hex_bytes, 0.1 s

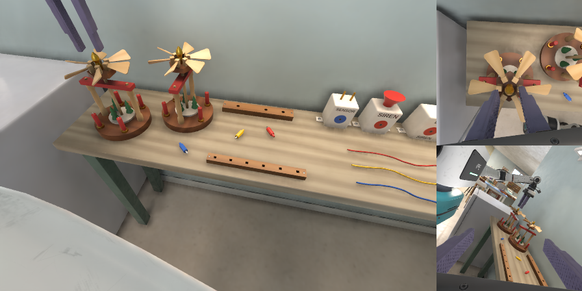R 360 201 41, -87 7 48, 41 -43 80, 128. L -324 206 516, 0 100 7, 100 0 -1, 36. Base. Head 24 49. Camera 465, 0 75 66, 100 0 0

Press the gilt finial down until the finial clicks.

80080080080080080000080C7FE80C800800800B7F800800800800800
